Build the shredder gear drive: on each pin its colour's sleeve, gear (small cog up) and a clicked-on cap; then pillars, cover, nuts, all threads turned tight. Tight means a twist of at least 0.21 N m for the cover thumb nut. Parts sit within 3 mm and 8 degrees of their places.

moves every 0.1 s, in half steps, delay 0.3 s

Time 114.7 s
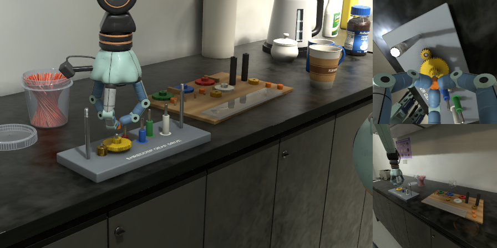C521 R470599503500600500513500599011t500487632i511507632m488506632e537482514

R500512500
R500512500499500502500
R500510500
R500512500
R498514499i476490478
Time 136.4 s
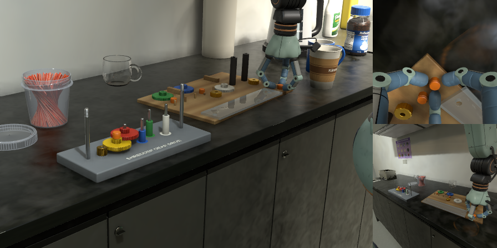C521 R567614623500600500463500407023t500481633i517510632m483510632e583477579

Rt500504500i496498500m505498500
Rt500500499i498499499m502499499
Rt500502497i496497496m504497496
Rt500503496i495497495m505497495
hold
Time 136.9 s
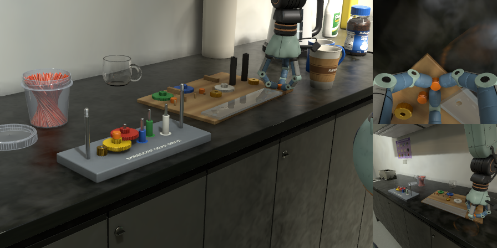C521 R567613623500600500463500407012t500487634i513508634m488507634e583476579

Rt500503498i496498497m504498497
R500496500
R500488500
R495476494
R488466486
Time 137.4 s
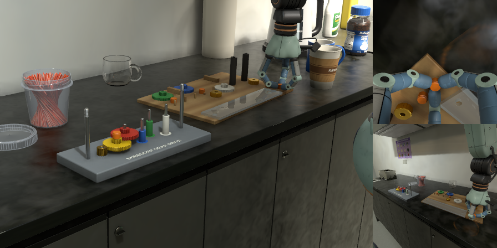C521 R567613623500600500463500407011t500486632i512507632m489506632e583477579

R474462469
R461462452
R448462439500498500500
R440466431
R434468422498496499500
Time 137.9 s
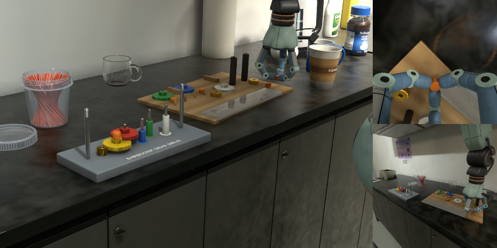C521 R563605618500600500463500407011t500486632i512507632m489506632e583471573

R434472422
R436476425497496501500
R436478423
R433478420499496502500
R434478422500496500500
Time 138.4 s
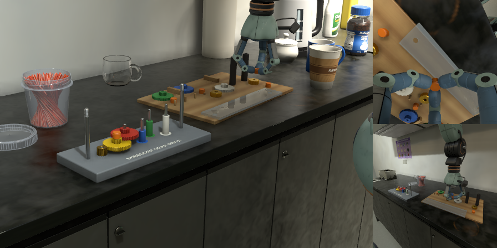C521 R546597598500600501466501406011t500486632i512507632m489506632e577463559

R434480422498496499500
R433480422497496501500
R434480424497496501500
R434480422497496501500
R433480422499494502500
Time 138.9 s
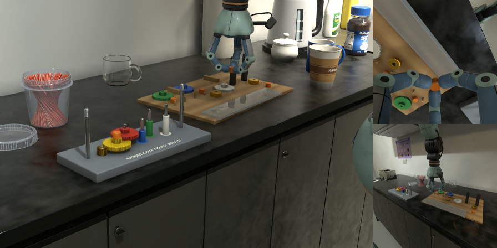C521 R528591576501600501470501405011t500486632i512507632m489506632e572459547

R434480422
R433480422498496499500
R435482421498496499500i496497498
R433484420497496501500
R433488422497496501500
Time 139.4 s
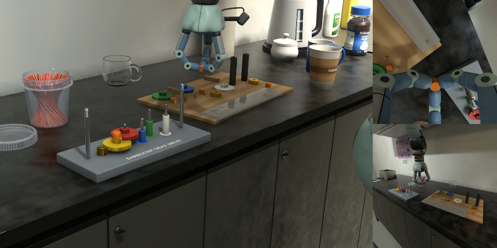C521 R509585555500600501473501404011t500486632i512507632m489506632e567458537

R434492422499496502500
R433496420499496502500
R431504419
R433516422498496499500
R438528430
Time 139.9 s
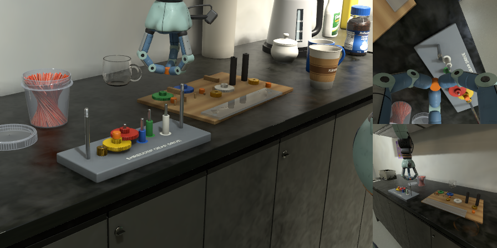C521 R491581533500600501477501403011t500486632i513507632m489506632e559462529

R449542442499498502500
R465550459
R480550477
R491542489
R495530494i495497497m503497498
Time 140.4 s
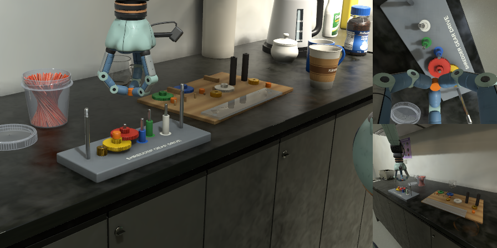C521 R475589514500600500480500402011t500486632i513507632m489506632e545472520

R499518497
R500508500
hold
hold
R499504502t500504498i494495495m506497496
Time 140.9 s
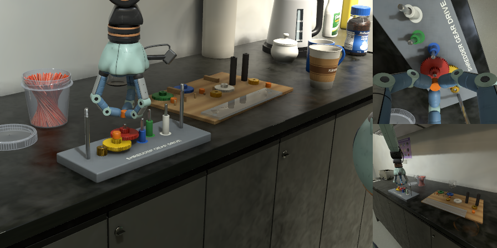C521 R473598511500600500480500402011t500486632i512507632m488506632e540479518

R501510503t500510494i486491489m514493490
R502514501t500516489i480488481m521489481
R500514500t500517488i478488480m521488480
R500514500
R500512500i478488479
R500510500
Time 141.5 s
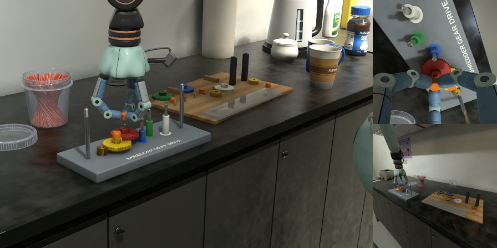C521 R473600512500600500480500402010t500487632i512506631m489506631e539479518

R500510500
R500514500
R500516500
R500518500
R500524500
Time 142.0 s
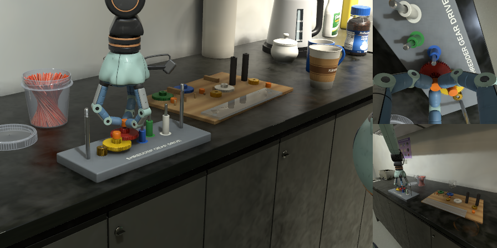C521 R473603511500600500480500402010t500487632i513506631m489506631e538481518

R500528500
R500534500t500516488i477488481m521488481
R500534500
hold
hold
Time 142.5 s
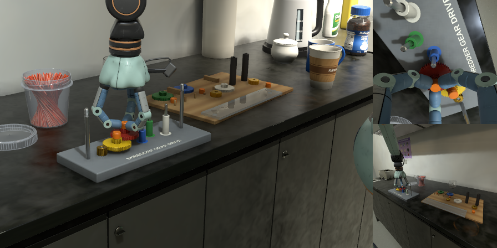C521 R473604511499600500480500402010t500487631i513506630m489506630e537482518

R500524500
R500516500
R500506500
R500498500
R500496500
hold
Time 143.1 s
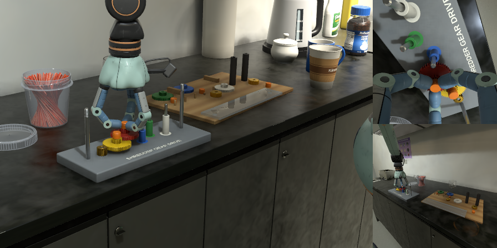C521 R473604511499600500480500402010t500487631i513506630m489506630e537482518

hold
hold
R499496502
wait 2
Rt500513490i482490485m517490485
Rt500504497i493496496m506496496
Rt500499500i501500500m499500500
Rt500497500i502501500m497501500
Rt500495500i504502500m496502500
Rt500492500i505504500m493504500
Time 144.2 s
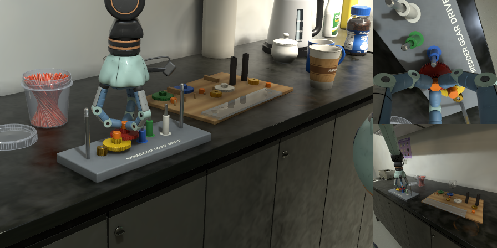C521 R473603511500600500480500402010t500487632i513506632m490506631e538482518

Rt500494501i505504500m495503501
Rt500497501i502502501
hold
Ri499499500
R501498498
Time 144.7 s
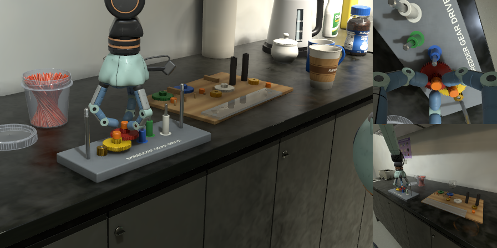C521 R473603512500600500480500402025t500479632i518510632m483510632e538481518

R503488499i499500500
R501478503
R503470516
R509468532500502500500
R517474558500504500500
R525484581501508498500
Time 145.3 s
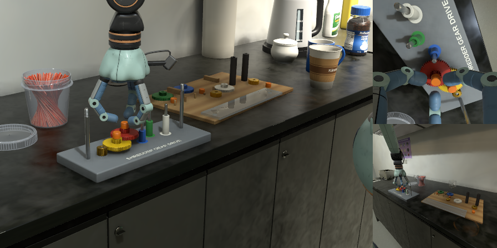C521 R473600512500600500480500402026t500479633i518511633m482510632e539480518

R526492590501512498500
R527496595500514500500
R527498595500514500500
R528500595500514500500
R526500596500516500500
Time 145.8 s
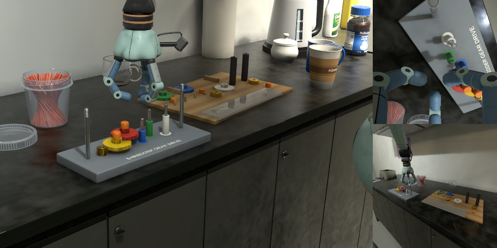C521 R479595531500600500472500404026t500479633i518511633m482510632e544475526

R526502596503516499500
R527502595503516499500
R527502595500516500500
R528504597500518500500
R528506595502518501500
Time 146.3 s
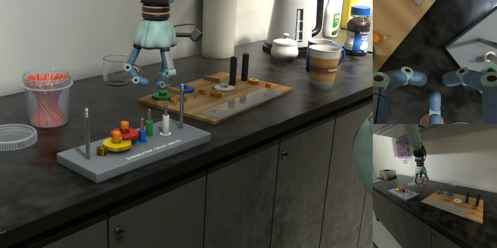C521 R486595558500600500459500409026t500479633i518511633m482510632e549474539

R526506596502516501500
R525508592501514498500
R527512593501514498500
R527514595502512501500
R525516588502510501500
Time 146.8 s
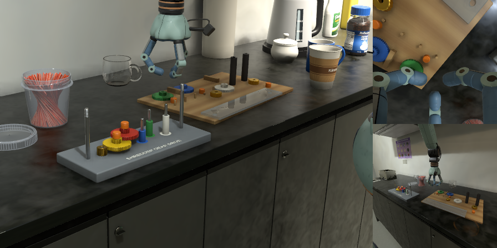C521 R493596584500600499445499417026t500479633i518511633m482510632e552476551

R522518576500508500500
R517522558500506500500
R512526542
R507522525
R504518514
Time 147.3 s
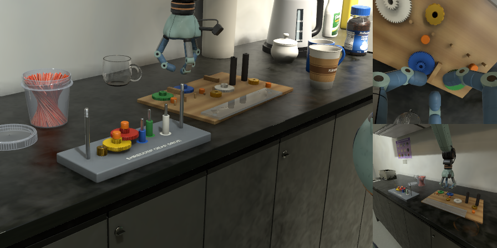C521 R500600607500600499437499422026t500479633i518511633m482510632e554484563

R501510504
hold
hold
hold
R500508500
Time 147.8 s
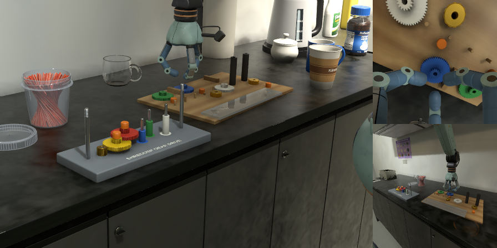C521 R501605612500600499436499423026t500479633i518511633m482510632e554489567

R503516499
R503522499
R502526501
R500524500
R500516500
R500510500
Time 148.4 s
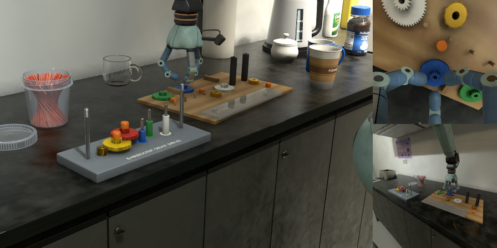C521 R502608612500600500436500423026t500479633i518511633m482510632e553490568

R500508500
hold
hold
hold
Rt500505500i496497500m504498500
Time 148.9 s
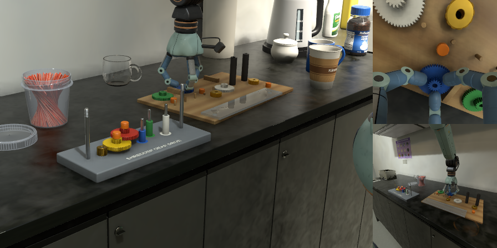C521 R502612612500600500436500423026t500479633i518511633m482510632e552493569

hold
Rt500505500i496497500m504497500
Rt500504500i495497500m504497500
Rt500504500i495498500m504497500
Rt500502500i498499500m505498500
Rt500501498i497499497m502499498
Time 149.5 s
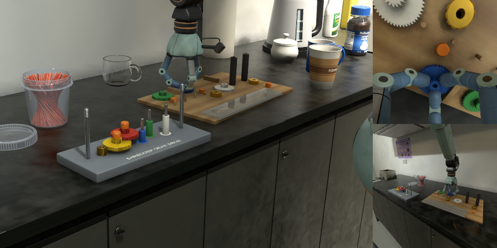C521 R502612612500600500436500423016t500484633i514508633m486508633e552493569

Rt500503496i495497495m505497495
Rt500503497i495497496
Rt500502499i497498498m503499498
R500496500
R500488500
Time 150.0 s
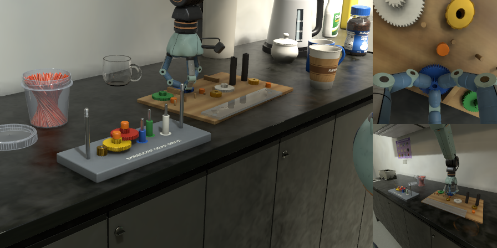C521 R502612612500600500436500423012t500486632i512507632m488506632e552493569

R498476493
R496464480500502500500
R492460458500506500500
R485460434500508500500t500503498m503498498
R479466414500510500500t500505497i498499499
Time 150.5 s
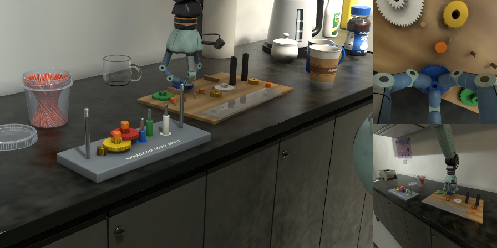C521 R501609611500600500436500423012t500485632i512507632m488507632e553491568

R477472400500512500500t500504498i497499499m502499499
R478472397498516499500t500503499i497499499m503498499
R480474399498518499500t500503502i499499502m502499502
R478478398498518499500i499499503
R477478394498518499500t500503502i498499502m502499502
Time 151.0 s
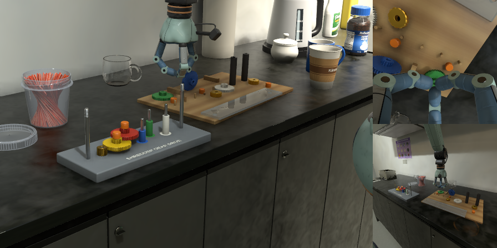C521 R497599590500600501429500429005t500488631i508505630m491505630e553479557

R480482403498516499500t500504501i496498501m504498501
R488490444498510499500t500505500m504498500
Rt500503498i496498497m504498497
Rt500504497i495497496m505497496
R500500500500500500500
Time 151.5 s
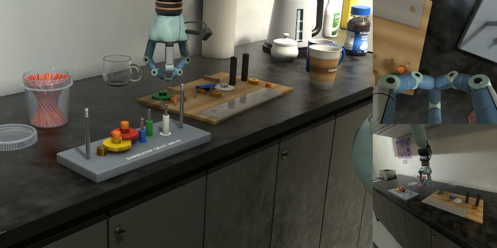C521 R492593564500600501419500442000t500492634i507504634m493504634e553471543

R502490501500502500500t500498502i501501502m498501502
R505482506500504500500t500480510i517510509m483510509
R508484515500510500500t500472512i529517512m471517512
R512490523502518501500t500470509i528516510m472516510
R516494528502526501500
